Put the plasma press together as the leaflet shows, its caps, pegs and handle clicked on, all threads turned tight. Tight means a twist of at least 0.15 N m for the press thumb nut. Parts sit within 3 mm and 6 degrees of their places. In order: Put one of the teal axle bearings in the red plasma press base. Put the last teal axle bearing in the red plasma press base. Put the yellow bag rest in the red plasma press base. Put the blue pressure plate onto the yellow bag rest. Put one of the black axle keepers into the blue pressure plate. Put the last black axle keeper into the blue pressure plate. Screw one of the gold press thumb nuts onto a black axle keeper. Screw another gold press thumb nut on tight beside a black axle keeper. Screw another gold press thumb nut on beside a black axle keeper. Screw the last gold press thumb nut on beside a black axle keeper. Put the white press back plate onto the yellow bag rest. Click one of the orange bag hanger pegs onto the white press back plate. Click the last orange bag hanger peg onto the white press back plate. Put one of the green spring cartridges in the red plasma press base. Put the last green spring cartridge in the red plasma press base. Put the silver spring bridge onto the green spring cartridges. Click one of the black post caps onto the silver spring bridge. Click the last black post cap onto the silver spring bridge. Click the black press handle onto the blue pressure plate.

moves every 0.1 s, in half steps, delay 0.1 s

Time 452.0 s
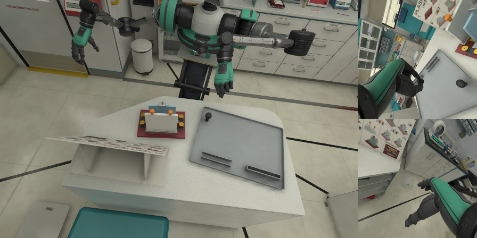C556 R393662451500600500455500411096t515488623i521606624m504606625r487607622l472604602e426669532 L553653391535592481534506594004t515468624i516442625m507455562r490457556l478458551e632611430

L396486553503514501500
L390494544504510502500e400476480
L386502531502506503500e395480486
L382504518503502505500e391490491
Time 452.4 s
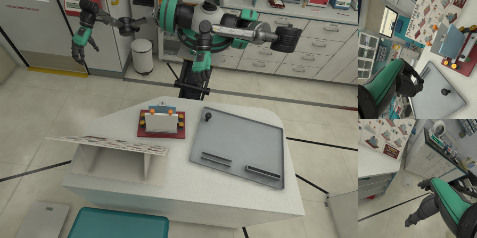C556 R394662451500600500455500411096t515488623i521606624m504606625r487607622l472604602e426669532 L529651402533592479542505591004t515468624i516442625m507455562r490457556l478458551e612605424

L382508507503498505500e390500497
L382512497502496506500e390508504
L385524490502496506500e391518510
L391538484502494506500e396530514
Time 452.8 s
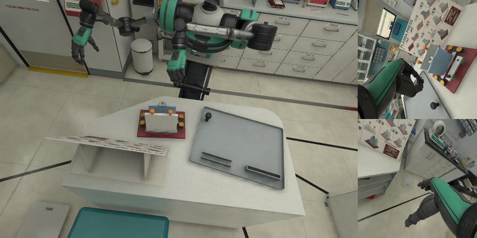C556 R393662451500600500455500411096t515488623i521606624m504606625r487607622l472604602e426669532 L506653403531593482541504591004t515468624i516442625m507455562r490457556l478458551e586605424

L401556482502494506500e407556509
L416576482502496506500e421588500
L438594486499496506500e442596500
L459606489e462594501
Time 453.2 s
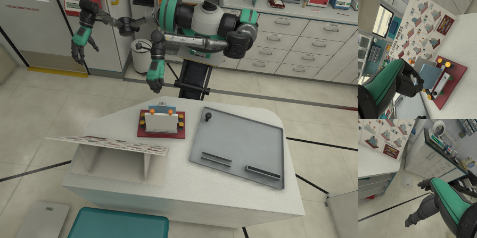C556 R393662451500600500455500411096t515488623i521606624m504606625r487607622l472604602e426669532 L482667400529595486536502593004t515468624i516442625m507455562r490457556l478458551e565617426

L480600492499498503500e480586499
L491584494e494568499
L499562496e499552498
L502538499e502540499
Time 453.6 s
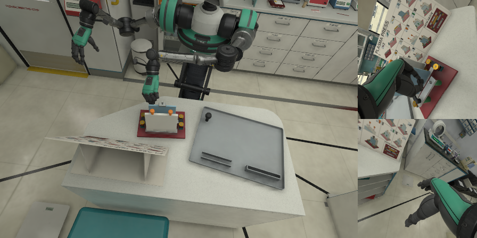C556 R393663451500600500455500411096t515488623i521606624m504606625r487607622l472604602e426669532 L477687399528595487535503594004t515468624i516442625m507455562r490457556l478458551e558635427

L502518499e504522499
Le504508499
L502500499
hold
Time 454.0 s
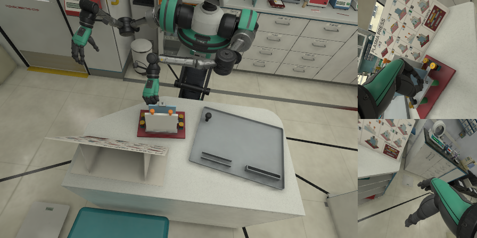C556 R393662451500600500455500411096t515488623i521606624m504606625r487607622l472604602e426669532 L477691399528595486535503594004t515468624i516442625m507455562r490457556l478458551e559640427

hold
L502502499
L502504499
L502506499
L502508499
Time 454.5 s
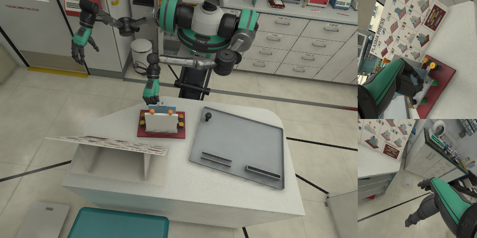C556 R393662451500600500455500411096t515488623i521606624m504606625r487607622l472604602e426669532 L478691399528595486535503594004t515468624i516442625m507455562r490457556l478458551e559640427

L502508499
L502506499
L500506500
L500508500
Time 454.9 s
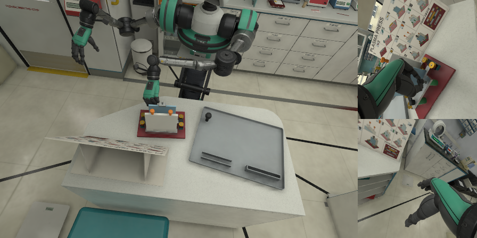C556 R393662451500600500455500411096t515488623i521606624m504606625r487607622l472604602e426669532 L478693399528595486535503594004t515468624i516442625m507455562r490457556l478458551e559641426

L501510502
L501508502
L500504500
L500502500
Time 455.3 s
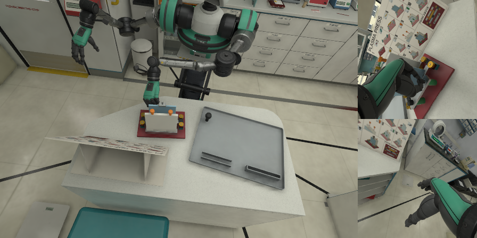C556 R393662451500600500455500411096t515488623i521606624m504606625r487607622l472604602e426669532 L478695399528595486535503594004t515468624i516442625m507455562r490457556l478458551e559642427

hold
hold
L500504500t501489497i502511496m500500501r500500501
L502510499t502480493i503520492m500500502r500501502l501500501
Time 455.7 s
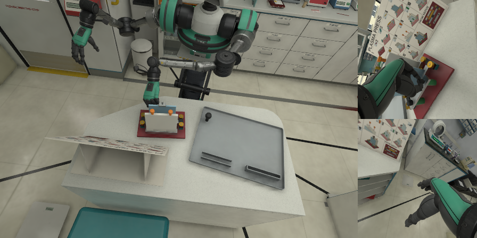C556 R393662451500600500455500411096t515488623i521606624m504606625r487607622l472604602e426669532 L478695399528595486535503594004t515468624i516442625m507455562r490457556l478458551e559642427

L502512499t504470487i506529485r500501501
L499512498t504470487e501514502
L500514500m500500499r500499499e501520502
L500516500l500500499e502524503
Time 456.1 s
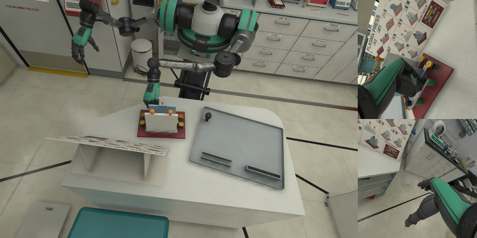C556 R394662451500600500455500411096t515488623i521606624m504606625r487607622l472604602e426669532 L478697398528595486535504594002t514467623i516444625m507455564r490458557l479458552e559644427

Le499516503
hold
L502506499t507472488i506527487
L502498499
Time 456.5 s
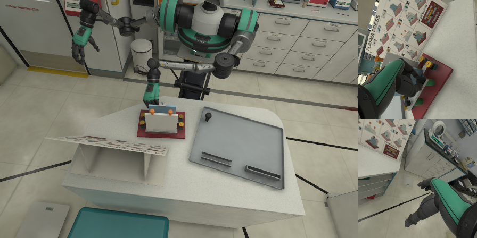C556 R394662451500600500455500411096t515488623i521606624m504606625r487607622l472604602e426669532 L478698399527595486535504594002t513466623i516443625m507455563r490457556l478458551e559646427

L502490499t506473489i505526488
L502484499
L500484500t505474489i505524488
Lt505475490i504522489
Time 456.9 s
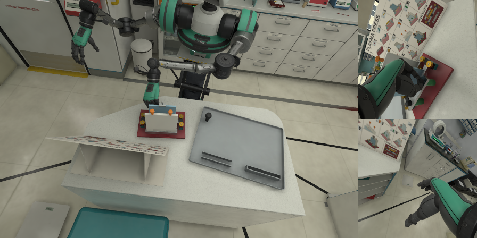C556 R393663451500600500455500411096t515488623i521606624m504606625r487607622l472604602e426670532 L478697398528595487535503594003t515467624i516444625m507455563r490457556l478458551e559646427

Lt504477491i504521490
Li504520491
Lt503483494i503515494
L500492500t501494498i501505498
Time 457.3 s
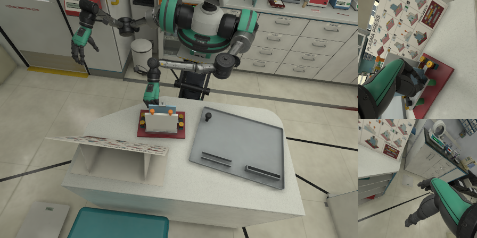C556 R393662451500600500455500411096t515488623i521606624m504606625r487607622l472604602e426669532 L478697398528595486535503594004t516468624i516444625m507455563r490457556l478458551e559646427

L499496503t499500500i500499500
L499498503t499500500
Lt500500499i500498500
Lt500501500i500498500
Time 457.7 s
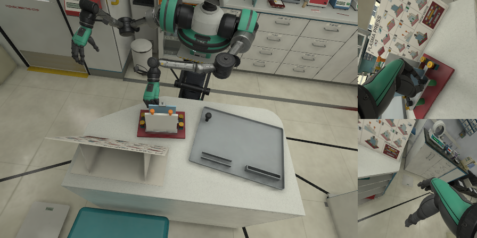C556 R393662451500600500455500411096t515488623i521606624m504606625r487607622l472604602e426669532 L478696398528595486535504594007t515470624i516442625m507455563r490457556l478458551e559646427

L501498502t500504500i499494500m500500502r500501501l500501501
L501488502i499494500m500500504r500500503
L503476501t500501500m500500505r500501504l500502505
L506468501t500505500i500493500m500503505
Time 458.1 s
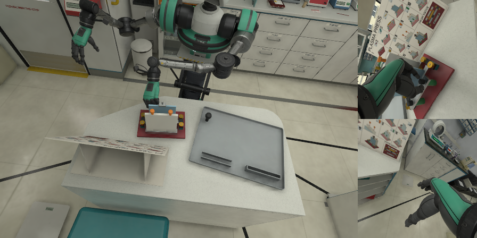C556 R393663451500600500455500411096t515488623i521606624m504606625r487607622l472604602e426669532 L478695398528595486535503594011t515473624i516438625m507455564r490457557l478459551e559645427

L515466504500496500500t500510500i500488500m499502505r500503504
L538470513501490502500t500510500i500488500m499499504r500502504l501501503e529484483
L562476521503486501500m500499504r500501505e545476474
L589478525506480501500t500503500r500500502l501500502e564472469
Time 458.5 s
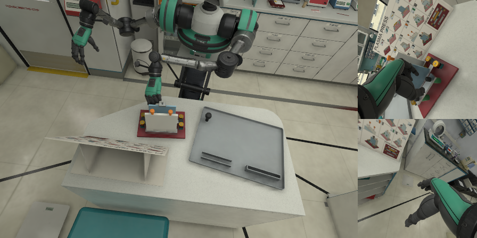C556 R393663451500600500455500411096t515488623i521606624m504606625r487607622l472604602e426669532 L480689399527595487533504594023t515480624i515427625m506457571r490460562l478461556e562642425

L607478527506478501500r500500502l500500502e580458468
L618482518506482501500e592444472
L622490503507486503500l500500501e608448478
L622498488505492504500e621462487
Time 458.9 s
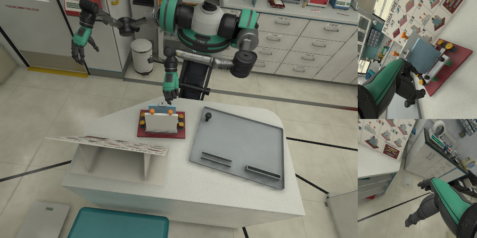C556 R393662451500600500455500411096t515488623i521606624m504606625r487607622l472604602e426669532 L500684405526596493520502598030t515485624i515422625m507456574r490460566l479461559e580633418

L621506479503496505500e623482497
L618516474501492504500e621502505
L615524471498488504500e614512515
L606530472497486502500e601512522
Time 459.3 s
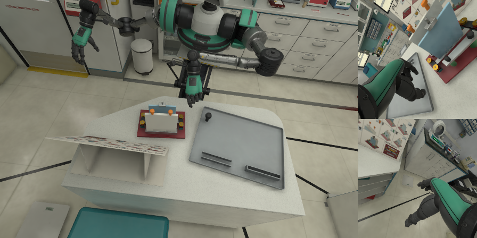C556 R393662451500600500455500411096t515488623i521606624m504606625r487607622l472604602e426670532 L529685401522597496513501599031t515485624i515422625m507456574r490460566l479461559e606629417

L594530476497486502500
L568530483498488501500
L541528489500492500500
L520528494
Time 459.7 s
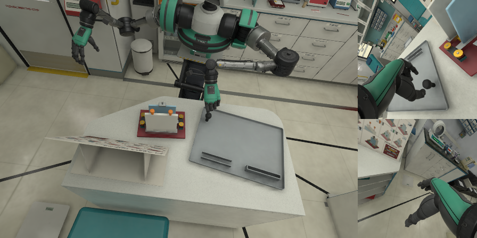C556 R394662451500600500455500411096t515488623i521606624m504606625r487607622l472604602e426669532 L548691396520598495504504600031t515485624i515422625m507456574r490460566l479461559e625632422

L505526497
L500514500
hold
hold
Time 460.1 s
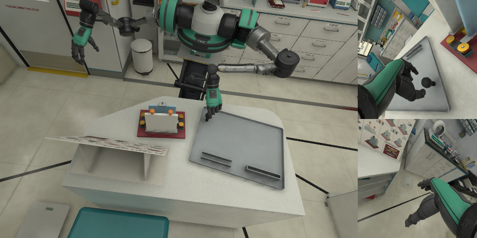C556 R393662451500600500455500411096t515488623i521606624m504606625r487607622l472604602e426669532 L552696395520598496502504600031t515485624i515422625m507456574r490460566l479461559e627635422

L500500500
hold
L497510499
L496520501
L498528501500498500500
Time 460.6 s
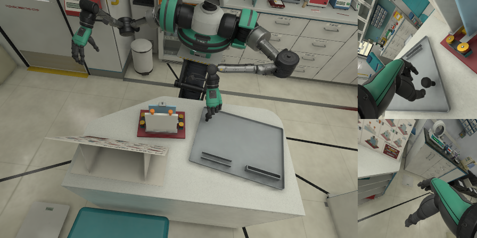C556 R393662451500600500455500411096t515488623i521606624m504606625r487607622l472604602e426669532 L552697395520598496502504600031t515485624i515422625m507456574r490460566l479461559e627635422

L500528500t500497500i500503500
L500522500t500495500i500505500
L501514502t500495500
L500506500t500496500i500505500
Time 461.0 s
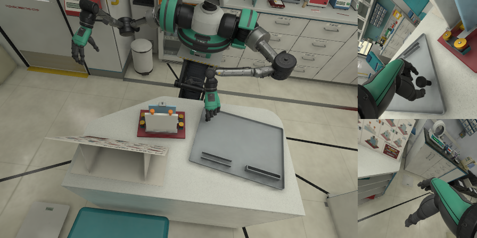C556 R393662451500600500455500411096t515488623i521606624m504606625r487607622l472604602e426669532 L551703395521598496501504600027t515483624i515424625m507456574r490460566l479461559e625638422

Lt500496500i500505500
Lt500496500i500505500
Lt500496500i500505500
Lt500499500i500502500
